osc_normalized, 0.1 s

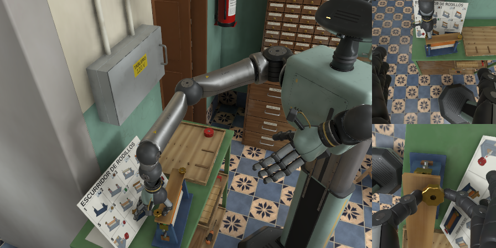R 649 -188 210, 0 1 -100, 81 -58 -1, 27, tips 0 -24 144, 23 80 145, 0 20 146, -23 78 145. L 415 91 621, 40 -62 -68, -85 -53 -2, 126, tips 0 76 145, 23 -74 147, 0 -74 147, -23 -74 147. Base. Camera 890 467 1195, -39 -67 -63, -85 53 -3

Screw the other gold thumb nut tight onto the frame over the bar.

[0.000, 0.000, 0.000, -0.001, -0.002, -0.009, 0.78, 0.000, -0.048, 0.016, 0.000, 0.000, 0.000, 0.000, 0.072, 0.028, 0.000, 0.000, 0.000, 0.000, 0.000, 0.000, 0.000, 0.000, 0.000, -1.00, 0.000, 0.000, 0.000, 0.000, 0.000, 0.000, 0.000, 0.000, 0.000, 0.000, 0.000, 0.000, 0.000, 0.000, 0.000]
